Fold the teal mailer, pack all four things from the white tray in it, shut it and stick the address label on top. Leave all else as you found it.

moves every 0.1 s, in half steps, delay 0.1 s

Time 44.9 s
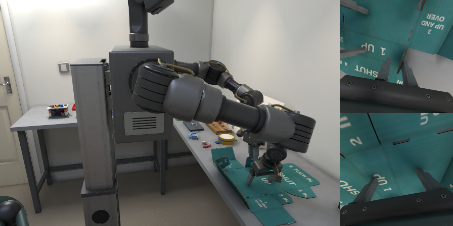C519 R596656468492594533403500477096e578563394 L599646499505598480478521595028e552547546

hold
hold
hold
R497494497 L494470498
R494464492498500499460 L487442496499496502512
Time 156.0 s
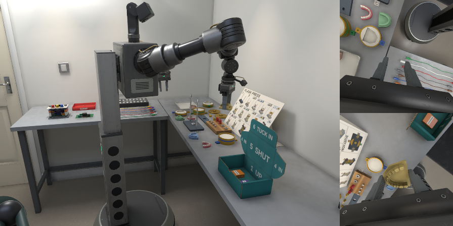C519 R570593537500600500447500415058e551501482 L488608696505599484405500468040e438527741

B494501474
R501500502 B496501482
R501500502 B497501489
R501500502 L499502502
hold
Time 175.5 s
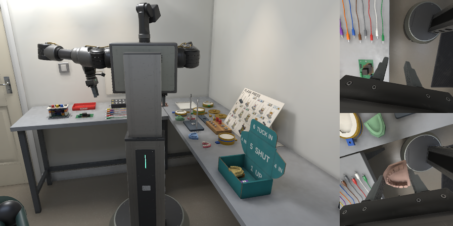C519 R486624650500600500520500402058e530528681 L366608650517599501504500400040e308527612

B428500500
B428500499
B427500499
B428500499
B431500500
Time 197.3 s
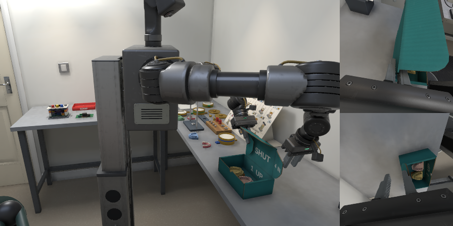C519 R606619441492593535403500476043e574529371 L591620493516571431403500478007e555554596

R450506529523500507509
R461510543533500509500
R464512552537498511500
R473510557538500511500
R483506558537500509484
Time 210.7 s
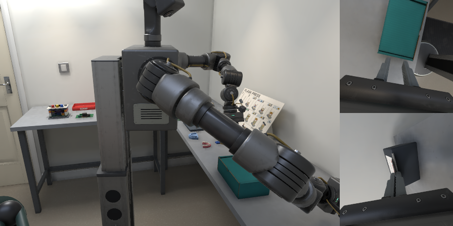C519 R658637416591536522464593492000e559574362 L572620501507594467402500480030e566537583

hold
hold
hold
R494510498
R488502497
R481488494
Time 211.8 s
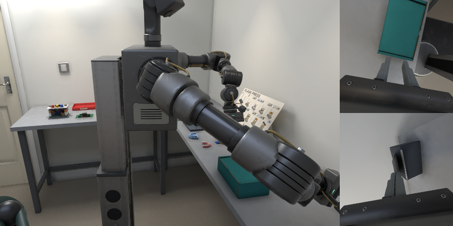C519 R649626414590538522463593492000e554566350 L572620501507594467402500480030e566537583

R478448496
R485466496
R490488499
hold
hold
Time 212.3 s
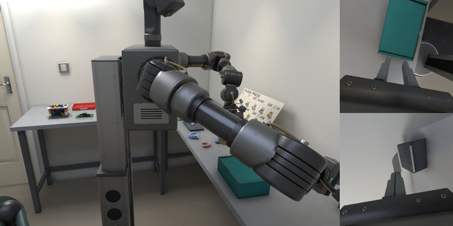C519 R646617413590538522463593492000e553561347 L572620501507594467402500480030e566537583

hold
R472502523501482498500
R444502548501462498500
R426502560501452498500
R426502562501450498500
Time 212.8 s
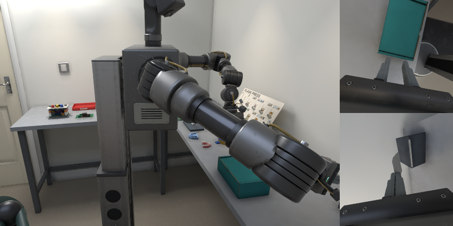C519 R640617420586537536466593486000e550561344 L572620501507594467402500480030e566537583

R428504560500450500500e498488493
R428504560500450500500e504488499
R426502560502450501500e508488502
R424502561502450499500
R425502557501452498500
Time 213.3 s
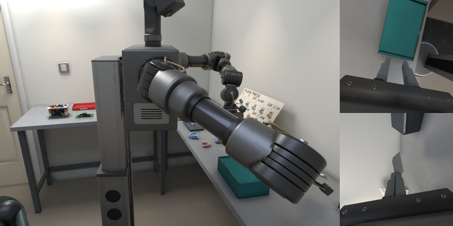C519 R622618435563536569475593474000e549558342 L572621501507594467402500480030e566537583

R423504557501452498500
R423504559502450501500
R423504559502448501500
R424502555500450500500e535490531
R422502554501450498500e539490536
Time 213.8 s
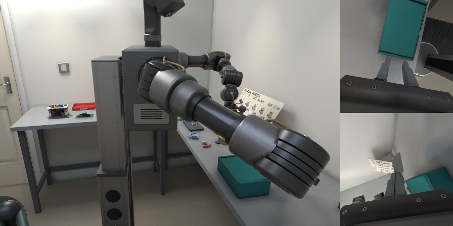C519 R603618450529535589488594467000e553556345 L572620501507594467402500480030e566537583

R420504554501450498500e542490541
R420504554500450500500
R422502552502450501500
R426504547502454501500
R452504530500470500500
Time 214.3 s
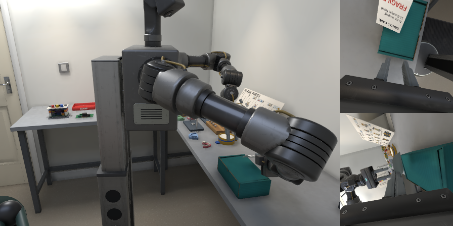C519 R584619463489534593503594466000e563554355 L572620501507594467402500480030e566537583

R480502511
hold
hold
hold
R493526502501498498500
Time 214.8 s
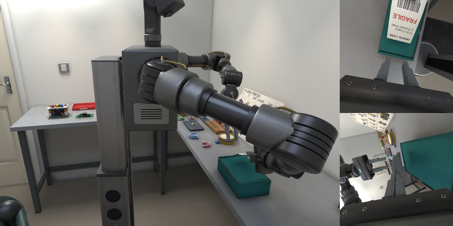C519 R580619466481534592507594466000e564554357 L572620501507594467402500480030e566537583

R491550504 L499504498
R493560494 L500520477
R501556482 L503538453
R502552478 L503548438
R501548482 L505550439498500499500e517540440
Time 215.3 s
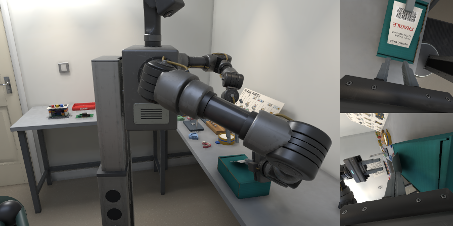C519 R579629465480534592508594467000e564560359 L573624497507594467402500480030e568540578

R500532492 L506554443
L505556454
R498502501 L502550471
R498500499500500500512 L499540487500500500500
L499524496
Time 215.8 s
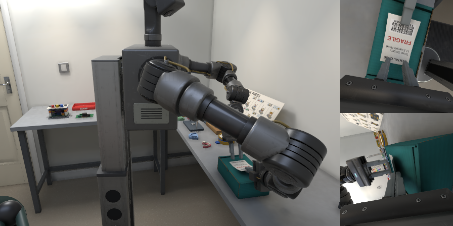C519 R580636463480534592508594467000e563564361 L575637485507594466402500480030e571550566

hold
hold
hold
hold
R500498494498500499500
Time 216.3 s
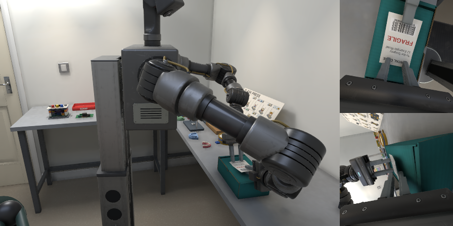C519 R579636463480534592508594467012e563564361 L575639484508594466402501479030e570552565

R506490473492500498500
R510484453485500496488
R508486467474500495500
R499498496466500494500
R496516520464500494500
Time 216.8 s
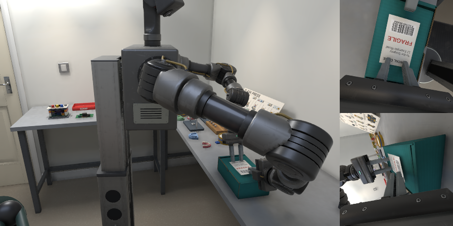C519 R581633456482546587510589455000e564554358 L575639484508594466402501479030e570552565

R495530524469500493500e528492539
R496536515481500494500e518512532
R496530507e512514524
R499520502e508510517
hold
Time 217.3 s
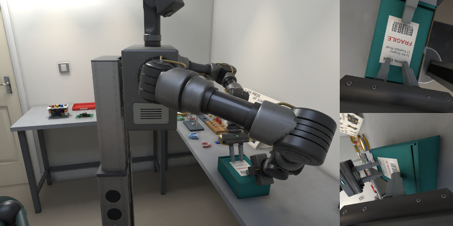C519 R580638460484561577514579440000e568553363 L575639484508594466402501479030e571552565

hold
L499496498
L498486491
L504480464
L512482437
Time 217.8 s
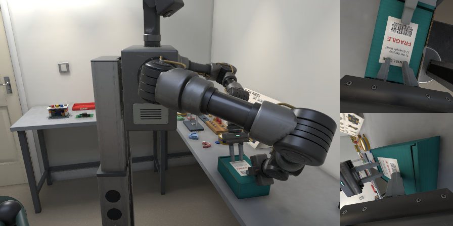C519 R580638460484561578514579441000e568553363 L575637483507594466402500480030e571551563

L517494420e516492421
L518506418
L512516445
L505520476
L501518498
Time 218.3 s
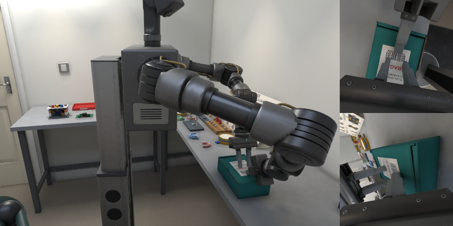C519 R580638460484561578514579441000e568553363 L578637466507594467402500480030e574551547

L498514506
L493510523
L489508545
L489508561
L487508567
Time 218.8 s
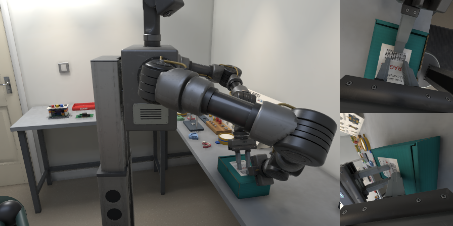C519 R580638460484561578514580441000e568553363 L577639471507594466402500480030e573553554

R498514499 L485508566
R497510495 L487508561
R501488484 L488510540e493498531
R501462467498500501540 L490514520e498500508
R498440449500500500540 L490514507
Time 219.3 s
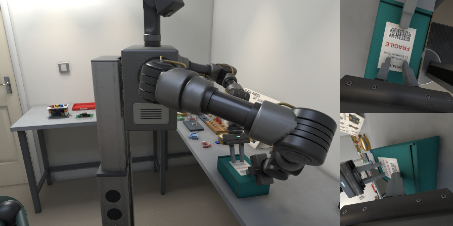C519 R580636459484561577514579440000e567550360 L575639483508593465402500480030e571552565

R487438436500500500540 L487512502
R483438429500500500540e460460438 L486504504
R481440428e450468436 L486492506
R484438420 L491470510
R484440410 L493450517500500500520
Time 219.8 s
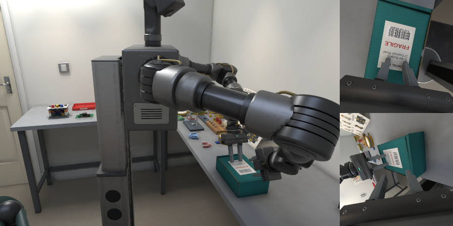C519 R577621443484561577513579440050e554539343 L573638484507594466402500480030e571550565

R487440402 L489442537498500499500
R487446409 L487442559496500499500
R491464443 L486442571494500500500
R495486480 L487442573494500500500
R498500499 L490444572494500500500e459458584
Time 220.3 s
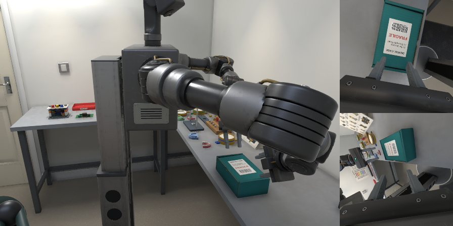C519 R575608423484561578513579440050e541532332 L571624494508593464402500480050e568542578

L490446570494500498500e453458582
L489442568494500498500
L486444563494500498500
L488466540
L495488517
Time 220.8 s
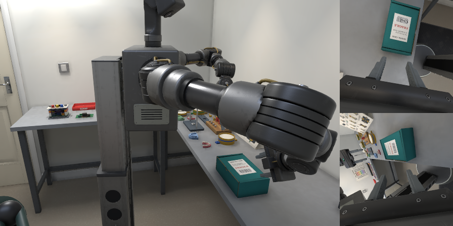C519 R575608423484561577513579440050e541533332 L569608513509590458402500479050e553530602

hold
hold
hold
hold
hold
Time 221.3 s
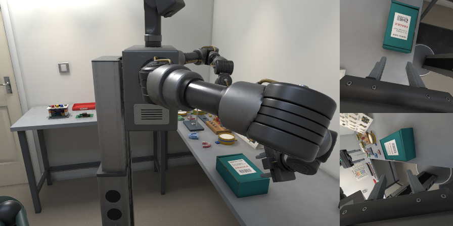C519 R575608423484561577513579440050e541533332 L569608514509590458402500479050e553530602

R496500501 L495502503
R496500499 L496502501
hold
hold
hold
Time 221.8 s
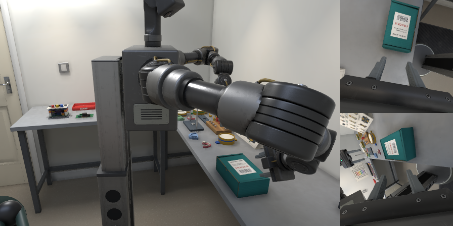C519 R575608423484561577513579440050e541532331 L569608514509590458402500479050e553530602

hold
hold
hold
hold
hold
